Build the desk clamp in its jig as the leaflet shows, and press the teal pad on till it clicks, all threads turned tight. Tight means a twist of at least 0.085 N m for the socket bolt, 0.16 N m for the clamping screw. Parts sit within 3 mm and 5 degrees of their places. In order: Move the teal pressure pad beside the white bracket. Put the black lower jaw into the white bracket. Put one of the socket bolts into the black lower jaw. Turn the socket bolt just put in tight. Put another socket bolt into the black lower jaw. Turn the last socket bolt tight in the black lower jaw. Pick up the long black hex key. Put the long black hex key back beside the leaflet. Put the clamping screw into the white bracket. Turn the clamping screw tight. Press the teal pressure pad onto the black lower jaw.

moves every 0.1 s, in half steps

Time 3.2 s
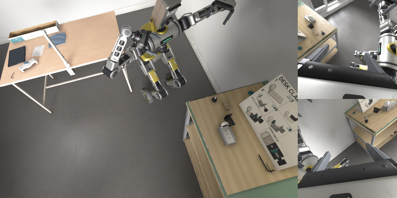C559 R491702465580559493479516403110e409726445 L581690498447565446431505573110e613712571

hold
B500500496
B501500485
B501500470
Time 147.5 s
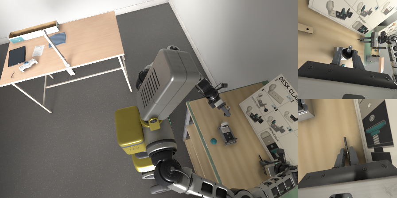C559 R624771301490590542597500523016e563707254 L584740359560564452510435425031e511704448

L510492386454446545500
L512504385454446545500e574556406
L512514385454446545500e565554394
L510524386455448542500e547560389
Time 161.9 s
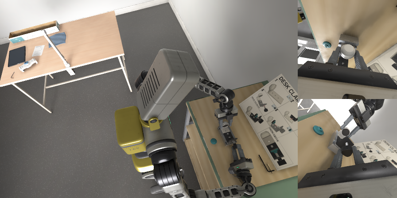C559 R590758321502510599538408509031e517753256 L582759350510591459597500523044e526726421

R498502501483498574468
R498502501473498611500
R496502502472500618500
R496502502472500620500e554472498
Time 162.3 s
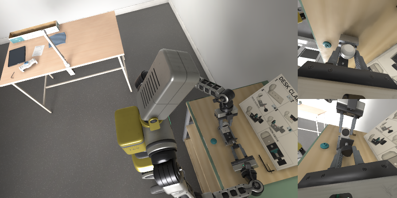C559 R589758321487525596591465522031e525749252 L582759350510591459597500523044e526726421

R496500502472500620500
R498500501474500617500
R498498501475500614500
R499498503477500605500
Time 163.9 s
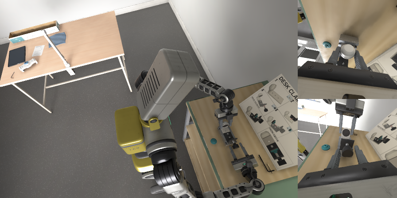C559 R589758322487524596589461522044e526749253 L582759350510591459597500523044e526726421

R503500501527500385500
R502500499525500395500
R500500500519500421460e473518527
R500500500501500497460
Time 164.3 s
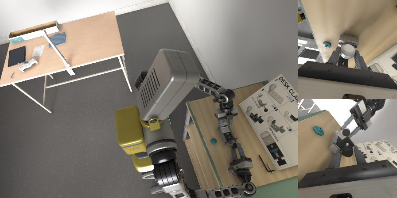C559 R589758322501510599538408509032e518753257 L582759350510591459597500523044e526726421

R498500501483500574461
R498502501473498611500
R498502501472498618500
R496500502472500618500e556472497
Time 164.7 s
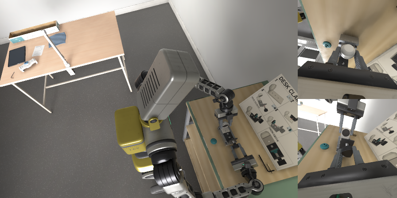C559 R589758322486524596591465522031e525749252 L582759350510591459597500524044e526726421

R498500501470500619500
R498500501472500618500
R498498501470500614500
R501498502474500604500
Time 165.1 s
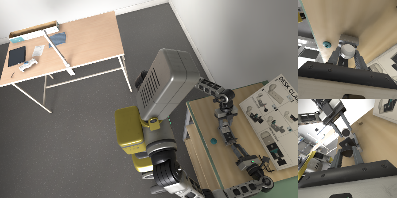C559 R588758322464522591584550521031e537743254 L582759350510591459597500524044e526725421

R501498502481500579513
R501500502499500503500e501502506
R501500502517500426500e471520489
R500502500527500389500
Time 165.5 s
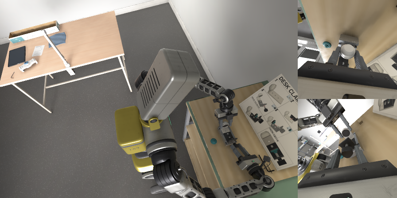C559 R589758322467524592590538522044e538743256 L582759350510591459597500523044e526725421

R502502499528500382500
R502502499528500382500
R502500499528500382500e443530499
R500500500528500382500
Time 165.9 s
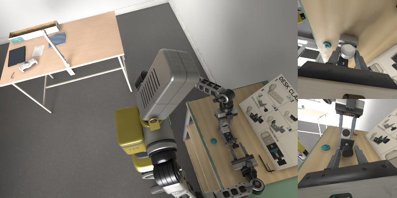C559 R589758322489523597585451521044e526748253 L582759350510591459597500523044e526725421

R501500502527500385500
R502500499526500396500
R502500499519500421460
R500500500501500497460e499502507
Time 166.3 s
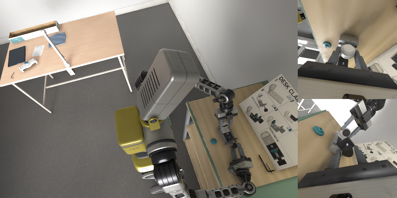C559 R589758322501510599538408509031e518753256 L582759350510591459597500523044e526725421

R498500501483500574460e525488487
R498502501473500611490
R498502501472500618490
R498500501472500618490
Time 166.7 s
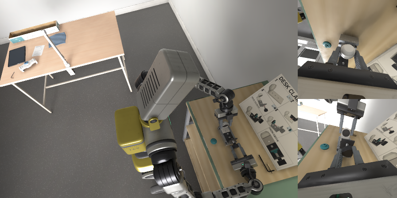C559 R589758322486524596591465522031e525749253 L582759350510591459597500524044e526726421

R498500501470500619500
R498500501472500618500e556472517
R499498503470500614500
R501498502474498604500
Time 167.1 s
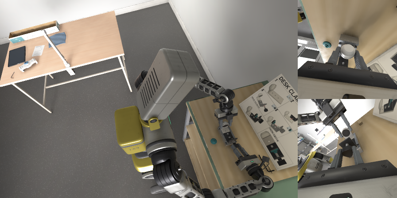C559 R588758322464522591584550521031e536743255 L582759350510591459597500524044e526725421

R501498502481500579513
R501500502499500503500
R503502501517500426500
R502502499526500387500e453528479
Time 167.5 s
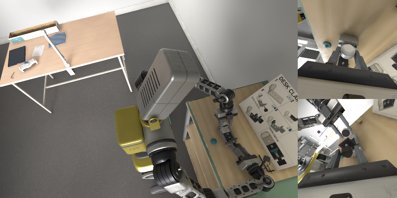C559 R589758322468524592590538522044e538742255 L582759350510591459597500523044e526725421

R500500500528500382500
R500500500528500382500
R502502499528500382500
R503502501528500382500e445530514
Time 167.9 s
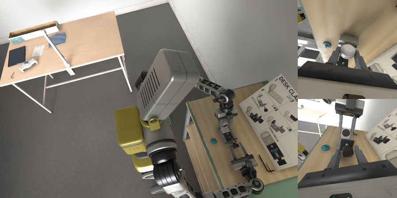C559 R589758322490523597585451521044e526748252 L582759350510591459597500523044e526726421

R501500502527500385500
R500500500526498396500
R500500500519498421460
R501500502501500497460
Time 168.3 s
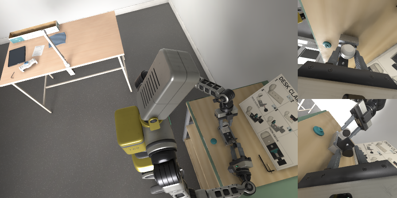C559 R589758323500510599538408509044e518753257 L582759350510591459597500523044e526725421

R498500501483500574460e523488483
R499500498473500611500
R497500499471500616469
R497500499472500618500
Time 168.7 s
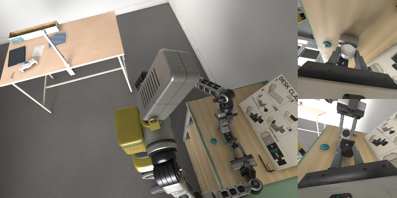C559 R589758323488523597587455521030e525749253 L582759350510591459597500523044e526726421

R497500499470500619500e557470505
R500498500470500619500
R500498500470498614500
R500498500473500602500
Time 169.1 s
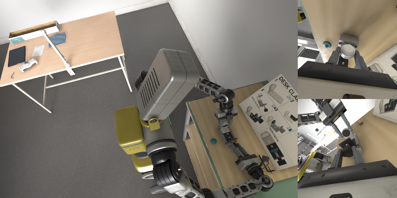C559 R588758323464522591584550521030e537743255 L582759350510591459597500524044e526725421

R502498499478500584500
R502498499488500551500
R502498499495500518500
hold
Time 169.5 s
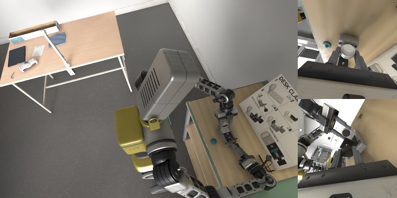C559 R588758323458517589564575516030e541740257 L582759350510591459597500524044e526725421

hold
R502502499511500451513
R502502499524500402500e463522481
R502502499528500382500
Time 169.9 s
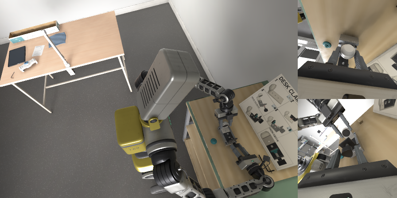C559 R588758323467524591590538522043e538742255 L582759350510591459597500523044e526725421

R503502501528500382500
R503502501528500382500
R502500499528500382500e443532499
R500500500529500384500
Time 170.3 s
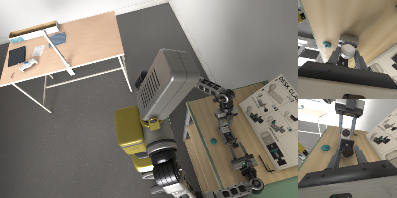C559 R589758323489523597585451521043e526749253 L582759350510591459597500523044e526725421

R501502502529498384500
R503500501525498395500
R502500499519500421460
R500500500501500497460
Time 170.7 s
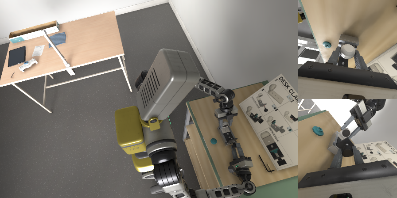C559 R589758323500510600538408509031e518753256 L582759350510591459597500523044e526726421

R496504502483500574469e522486486
R496502502473500611500
R496502502470498619500
R496500502470498619500e557472494
